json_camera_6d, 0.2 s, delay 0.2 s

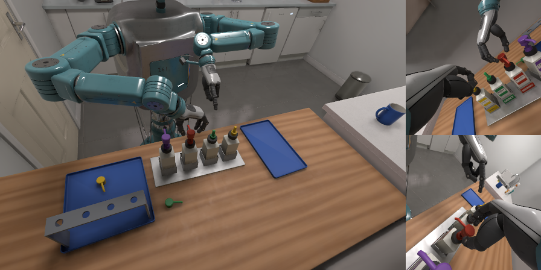R -43 -16 670, -8 66 75, 89 -29 35, 38, tips 15 21 124, 24 72 125, 6 75 125. L 34 -134 764, 4 85 53, -43 -47 77, 0, tips 32 -78 95, 29 -110 122, 5 -40 64. Base. Camera 710, 10 -66 -75
{"right": {"position": [-0.043, -0.016, 0.670], "rotation": [-0.447, -0.698, 0.559, 0.890, -0.289, 0.352], "gripper": 0.038, "thumb": [0.015, 0.021, 0.124], "index": [0.024, 0.072, 0.125], "middle": [0.006, 0.075, 0.125]}, "left": {"position": [0.034, -0.134, 0.764], "rotation": [-0.902, 0.256, -0.346, -0.429, -0.466, 0.774], "gripper": 0.000, "thumb": [0.032, -0.078, 0.095], "index": [0.029, -0.110, 0.122], "middle": [0.005, -0.040, 0.064]}, "base": [0.000, 0.000, 0.000]}

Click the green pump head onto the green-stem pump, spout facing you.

{"right": {"position": [-0.040, 0.034, 0.609], "rotation": [-0.028, -0.752, 0.659, 0.996, 0.033, 0.080], "gripper": 0.036, "thumb": [0.015, 0.022, 0.125], "index": [0.024, 0.071, 0.125], "middle": [0.007, 0.072, 0.125]}, "left": {"position": [0.033, -0.134, 0.764], "rotation": [-0.903, 0.256, -0.346, -0.429, -0.466, 0.774], "gripper": 0.000, "thumb": [0.032, -0.078, 0.095], "index": [0.029, -0.110, 0.122], "middle": [0.005, -0.040, 0.064]}, "base": [0.000, 0.000, 0.000]}
